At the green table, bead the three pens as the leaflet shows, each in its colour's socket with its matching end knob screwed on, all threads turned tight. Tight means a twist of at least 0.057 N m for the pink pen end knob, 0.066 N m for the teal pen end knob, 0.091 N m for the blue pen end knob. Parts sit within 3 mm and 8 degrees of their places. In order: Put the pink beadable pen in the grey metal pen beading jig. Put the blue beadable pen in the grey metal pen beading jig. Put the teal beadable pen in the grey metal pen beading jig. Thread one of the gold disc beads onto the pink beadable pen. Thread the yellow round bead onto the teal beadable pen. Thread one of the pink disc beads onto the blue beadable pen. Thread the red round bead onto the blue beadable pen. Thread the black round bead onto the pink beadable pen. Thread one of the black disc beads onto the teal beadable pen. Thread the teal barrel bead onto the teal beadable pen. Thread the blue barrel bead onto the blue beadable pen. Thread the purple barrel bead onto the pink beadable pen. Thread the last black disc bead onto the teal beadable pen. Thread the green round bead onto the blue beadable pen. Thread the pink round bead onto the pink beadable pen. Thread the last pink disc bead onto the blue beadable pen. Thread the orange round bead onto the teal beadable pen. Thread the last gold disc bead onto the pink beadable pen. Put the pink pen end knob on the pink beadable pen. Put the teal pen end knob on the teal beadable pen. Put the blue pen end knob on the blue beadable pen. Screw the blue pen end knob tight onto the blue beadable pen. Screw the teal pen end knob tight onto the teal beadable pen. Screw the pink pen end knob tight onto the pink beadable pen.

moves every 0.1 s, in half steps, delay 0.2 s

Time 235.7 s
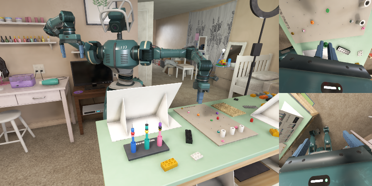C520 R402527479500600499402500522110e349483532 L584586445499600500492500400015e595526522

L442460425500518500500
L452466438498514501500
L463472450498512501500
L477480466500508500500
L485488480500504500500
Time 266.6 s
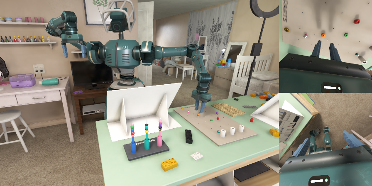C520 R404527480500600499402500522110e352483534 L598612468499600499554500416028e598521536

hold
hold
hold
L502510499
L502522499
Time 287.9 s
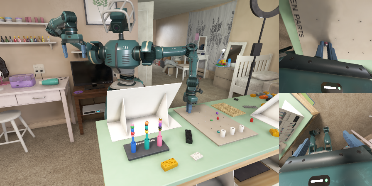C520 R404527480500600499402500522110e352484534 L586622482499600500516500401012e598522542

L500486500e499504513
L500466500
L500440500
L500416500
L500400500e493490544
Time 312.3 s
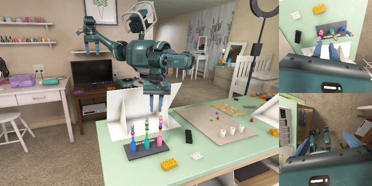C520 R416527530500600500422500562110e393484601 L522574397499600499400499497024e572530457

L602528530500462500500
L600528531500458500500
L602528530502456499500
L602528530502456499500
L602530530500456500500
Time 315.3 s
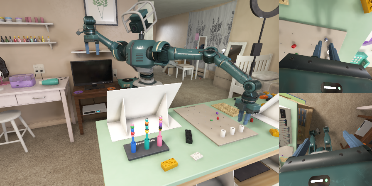C520 R416527530500600499422500562110e393484601 L646615433499600500528500404024e614526492

L500532500
L500526500
L500518500
hold
L500502500499500498500
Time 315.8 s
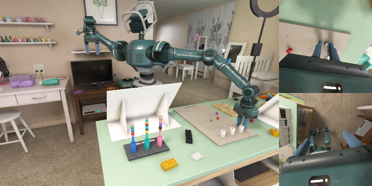C520 R416527530500600500422500562110e393484601 L646622433499600500528500404024e611529488

hold
L500500500500500500476
hold
hold
hold
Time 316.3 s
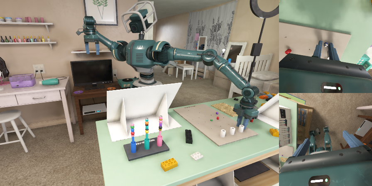C520 R416527530500600500422500562110e393484601 L646622433499600499528500404013e611529488

hold
hold
L500492500
L500476500
L498452501
L493428499
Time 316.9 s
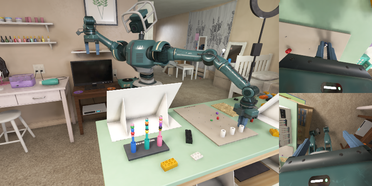C520 R416527530500600500422500562110e393484601 L646620433499600500528500404012e612528490

L485418496
L475422491498500501500
L457432486497504503500
L439438479497508503500
L421442473495510504500
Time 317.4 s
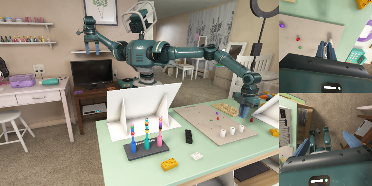C520 R416527530500600500422500562110e393484601 L640600432499600498526499404012e617520500

L407450470495510504500
L402456470495510504500
L399458467494510507500
L399458467494510507500
L399458467493510505500
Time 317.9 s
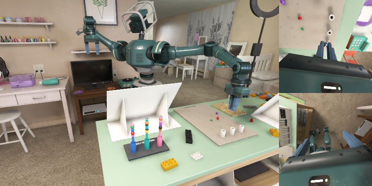C520 R416527530500600500422500562110e393484601 L616586424495600494518495402012e617516501

L399458467495510504500
L399458467495510504500e487518471
L399458467495510504500e483524461
L401456467493510505500
L401454467493510505500
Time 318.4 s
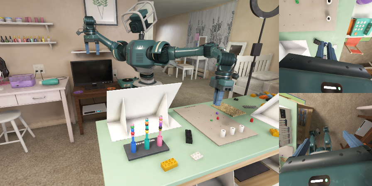C520 R416526530500600500422500562110e393483601 L589575415490599490509491401012e614520494

L401454468493510505500
L401454468493510503500
L401452468493512503500
L401452468493512503500
L403452468491512504500
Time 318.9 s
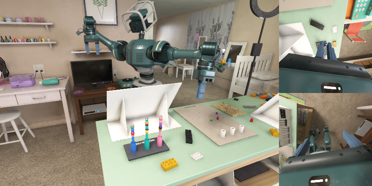C520 R416527530500600500422500562110e393483601 L563562407486598485499484401012e605525480

L404452469491512504500
L407452470493510503500
L416458473493508503500
L433464476494508502500
L452474484496506502500
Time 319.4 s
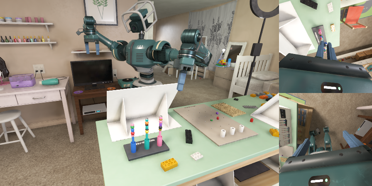C520 R416527530500600500422500562110e393483601 L538549399481596480490477403012e589528466

L470484491496504502500
L485492496
L495498498
hold
hold
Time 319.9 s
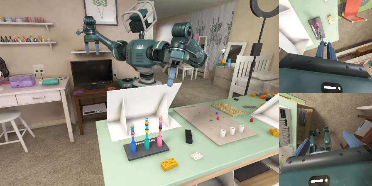C520 R416527530500600500422500562110e393483601 L530545396479595478487475404012e582527462

L500500500
B502499501
B505496503
B510491505
B515486507
B520482510
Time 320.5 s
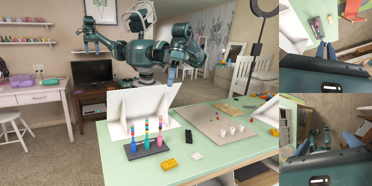C520 R413526528499600500421500561110e390483599 L529545396479595478488475404012e581527462

B525479512
B530475514
B534472516
B537469518
B539467520
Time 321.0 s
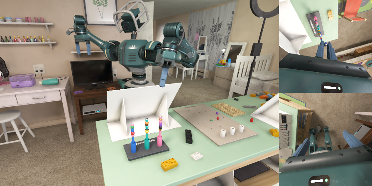C520 R398526520500600499418500558110e371483590 L520545393480595477492475404012e568527462

B541465521
B543464521
B544463521
B544463522
B544463522
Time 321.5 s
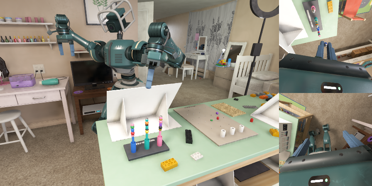C520 R374526505500600499414500551110e341483573 L505545388482595475500475403012e548527460

B543464521
B541465520
B539467519
B536470518
B532473516
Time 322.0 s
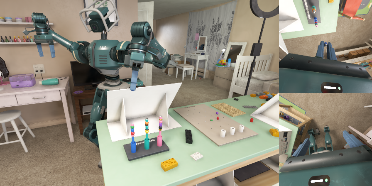C520 R351527489500600500411500545110e313483554 L490545382484595474507475403012e528527457

B528476514
B523480511
B518484509
B514488507
B509492505
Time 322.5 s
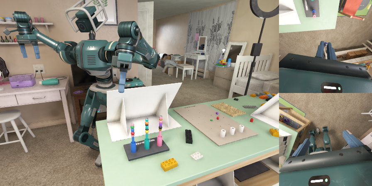C520 R337527477500600500408500540110e296483540 L482545378486595473512475404012e515527454

hold
B501499501
B502498503
B504496507
B506494510
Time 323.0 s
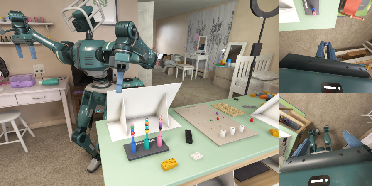C520 R335526475500600499408500539110e293483537 L481545377486595473513475404012e513527454

B508492513
B510490516
B511488519
B512486521
B514485523
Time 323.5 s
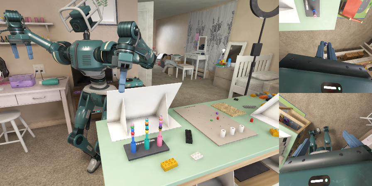C520 R333527469500600499406500534110e288483529 L484545378487595472518475405012e512527457

B516484526
B518482529
B519480532
B520479535
B522478537
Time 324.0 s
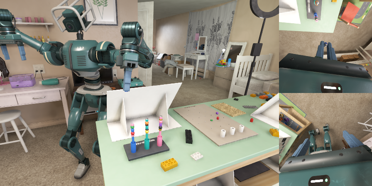C520 R329526456500600499403500524110e278483511 L488545382490595471528475407012e508527463

B524476539
B525475541
B526474544
B527472546
B529471548
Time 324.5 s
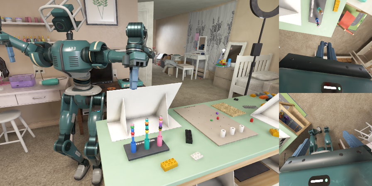C520 R326527437500600499400500510110e268483484 L495545388494595470541475412012e503527471

B530470550
B532469551
B533468553
B534467555
B534466557
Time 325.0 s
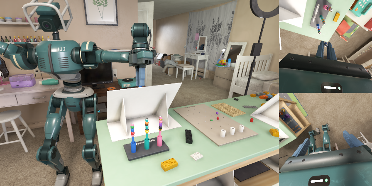C520 R327526414500600499400500491110e261483449 L502545396500595469557475422012e494527480

B535465558
B536464559
B537464560
B538463562
B539463563
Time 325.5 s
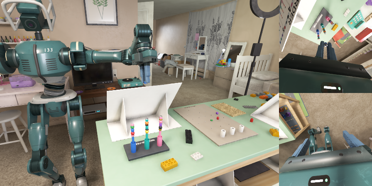C520 R333527386500600499405500469110e261483406 L508545408507595470573475436012e482527487

B539462563
B539462564
B539462565
B540461565
B541461565
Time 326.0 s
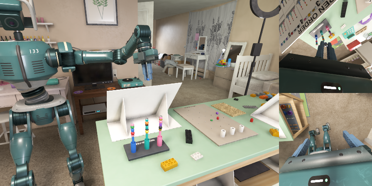C520 R347526359500600500415500448110e272483362 L512545422514595473586475455012e467527493

B541461566
B540461566
B540461566
B540461566
B540461566
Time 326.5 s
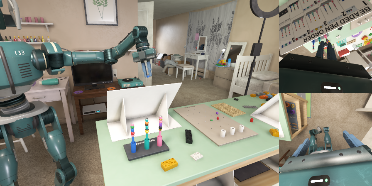C520 R367526336500600500430500428110e294483319 L512545436520595477594475478012e452527494

B540461565
B540462564
B539462563
B538462563
B538463562
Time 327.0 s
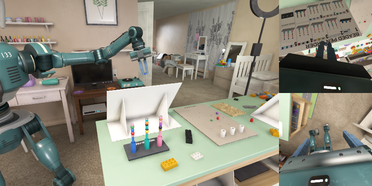C520 R393527318500600500450500414110e326483284 L508545450525595482597475501012e436527492

B537464561
B537464559
B536465558
B535466557
B533467556
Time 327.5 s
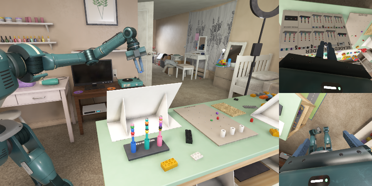C520 R419526307501600500470500405110e362483259 L502545462528595488594475523012e422527486

B532468554
B532469552
B531469550
B529470548
B528472546
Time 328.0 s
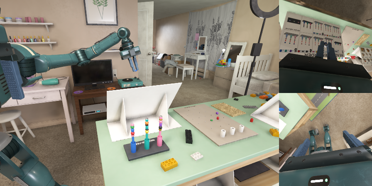C520 R445527303501600500490500401110e397483245 L495545471530595494588475541012e412527479

B527474544
B525475542
B523476540
B522477538
B521478535
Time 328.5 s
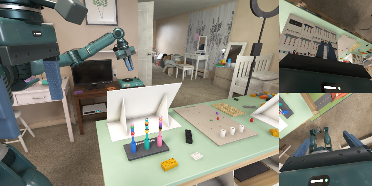C520 R465527303500600500506500400110e428483238 L488545477530595499580475555012e404527472

B520480532
B518482529
B516483527
B514485525
B513487522
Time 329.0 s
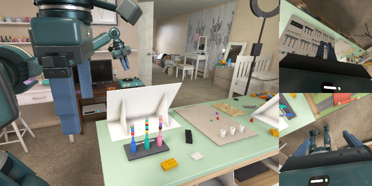C520 R480527305501600500518500402110e451483236 L482545481530595503573475564012e399527466

B511488519
B509489516
B508491513
B506494511
B505496508
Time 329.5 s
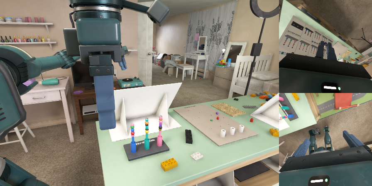C520 R489527307501600500525500403110e464483236 L478545483530595505568475569012e397527462

B503497505
hold
hold
hold
hold
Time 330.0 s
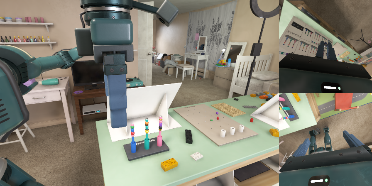C520 R490527308501600500526500403110e467483237 L477545483530595506567475570012e396527461

hold
hold
R498512510501510506500 L504502483501502502500
R495528519500520515493 L508502464499504503500
R496542530499530522500 L515506439500508504500
R494550537498538527488 L519506418499510507500
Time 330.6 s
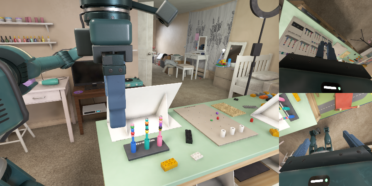C520 R490529310496600500519501402107e469484238 L478545480529596505568475569012e397528461

R492554543499542529500 L523508401499512509500
R492556543502542530493e528518529 L524508394499512507500
R492554543504542529500e526522524 L525510391499510507500
R493552544506542528492e525528518 L524508389497510508500
R496552545510540528500e524534509 L524508389497510508500e549500483
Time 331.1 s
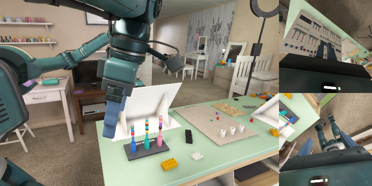C520 R488542320473596505485501401088e476488247 L483547457524597503576480562012e405529459

R496552545512540528493 L523510392499510507500e549486483
R496550545513542525500 L519510398499512507500e547480482
R496550547515542524493 L515510404499514509500e546480480
R496550547517542523500e509520496 L510514417498516510500e541482480
R499550548517542523492e512548488 L507524430498518512500e533484481
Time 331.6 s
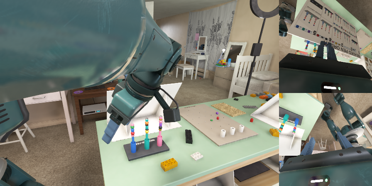C520 R487556332456586528449501414069e482498248 L489550428517599500583486555012e418526455

R502550549519542520500e514566481 L507538430500516511500e536496478
R503550549525542518493e508558479 L509552420501514508500
R503548547526542515500e505550481 L509564415501512508500
R505548546524542516493 L508568418501512506500
R505546548526542515500 L511570419500510504500
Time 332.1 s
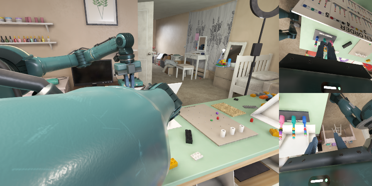C520 R487570345457568559420502440051e485511245 L491560407507600499591494542012e429527448

R507548547525542513495 L511568425500508504500
R507548547527542508500 L508556438500508504500
R509548546530542504500 L505544452500506504500
R511548545531542502500 L504528468502504504500
R512548543529544501500 L503516481501504502500
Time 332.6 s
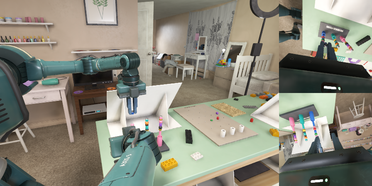C520 R488583358479547586403501475039e485531242 L494576388502600499594499534012e439534439

R510544544529542501500 L501508491
R512542543526540500500
R513542545517528499500
R511540545508512499500
R508536549
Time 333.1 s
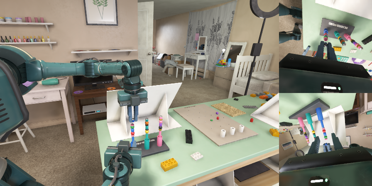C520 R491596370512524596401500512039e476564245 L494580384500600499595500532012e440535437

R506534545
R506524534
R504516520
R502506510
hold
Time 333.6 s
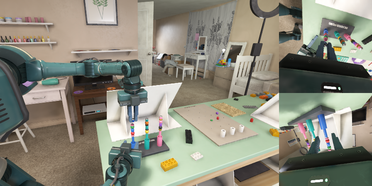C520 R493604381514522597401500515039e473573255 L494580384500600499595500532012e440535437

R500500500
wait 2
L499502503
L498506505
L497508508
L495508509
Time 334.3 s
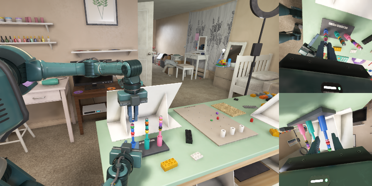C520 R493605382514522597401500515039e473574256 L494580385500600499595500532012e440536438

L494508507
L497510503
L501510502
L501510502
L500508500
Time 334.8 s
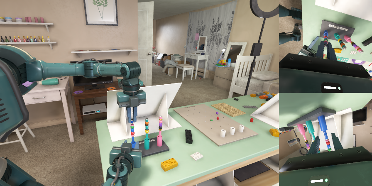C520 R493605382514522597401500515039e473574256 L493582386500600499595500532012e439537439

L500506500
hold
hold
R503502512
R503502523
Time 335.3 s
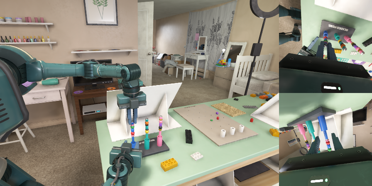C520 R493605382514522597401500515039e473574256 L493584386501600499595500532012e439537439

R505502533
R506502534
R505502531
R503500523
R503500512
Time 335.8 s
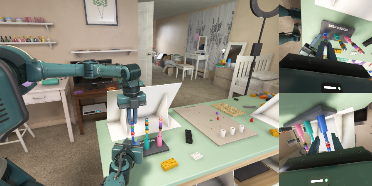C520 R494605389514522597401500514039e475574264 L493584386501600499595500532012e439537439

hold
hold
R500500500500500500460
hold
hold
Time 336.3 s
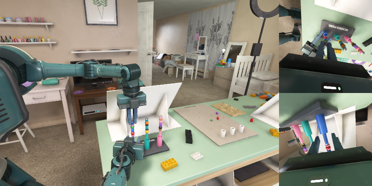C520 R494605391514522597401500514036e475574265 L493584386501600499595500532012e439537439

hold
hold
hold
L500502500500504500500
L500502500500524500500
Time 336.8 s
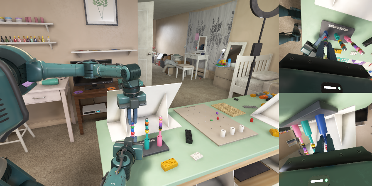C520 R494605391514522597401501514009e475574265 L493584386501600499595500532012e439537439

L500500500500550500500
L498500501500578500500e499492503
L498502501500596500500
L498500501501606502500
L498500501501608502500
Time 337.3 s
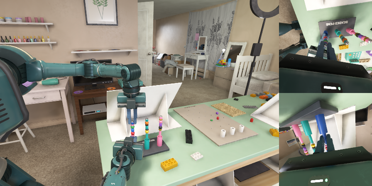C520 R494605391514522597401501514009e475574265 L493584386501600499596499471012e438536439

L497500499501608502500e499490503
L497500499500608500500
L498500501500608500500
L498500501501608502500
L498500501501608502500
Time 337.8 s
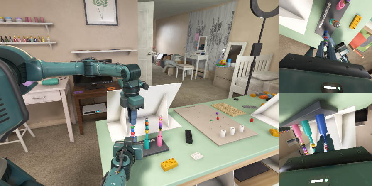C520 R494605391514522597401501514009e475574265 L493584386501600499537499407012e439535439

L498500501501606502500
L498500501500590500500e499492503
L498500501500566500510
L498500501500536500508
hold
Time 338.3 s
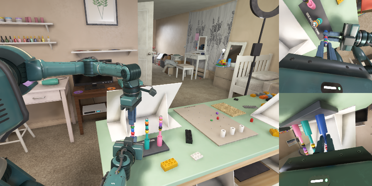C520 R494605391514522597401501514009e475574265 L493584387501600499455500411018e439534440

L501500497500502500500
L501500497500494500500
L500500500500462500500
L500500500500428500500
L500500500500404500500
